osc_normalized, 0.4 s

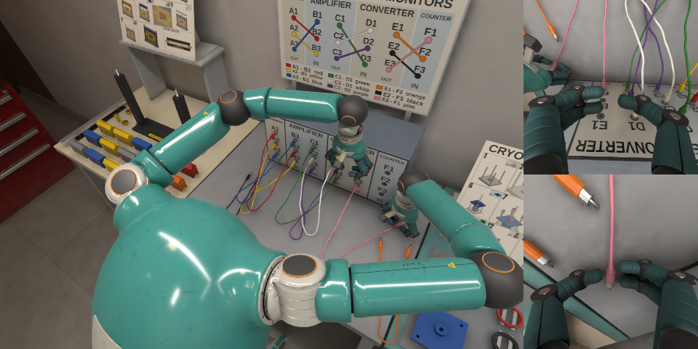R 516 -337 2, 12 -1 -99, 48 88 5, 19, tips 0 -19 130, 12 18 131, -12 18 131. L 495 -160 182, 13 0 -99, 1 100 0, 17, tips 0 18 130, 12 -17 130, -12 -17 130. Base. Camera -116 -351 868, 52 43 -74, 55 -83 -10

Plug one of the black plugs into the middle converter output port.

[0.000, 0.000, 0.175, 0.000, 0.000, 0.000, 0.71, 0.000, 0.000, 0.000, 0.000, 0.000, 0.000, 0.000, 0.000, 0.000, 0.000, 0.000, 0.000, 0.000, 0.000, 0.000, 0.72, 0.000, 0.000, 0.000, 0.000, 0.000, 0.000, 0.000, 0.000, 0.000, 0.000, 0.000, 0.000]
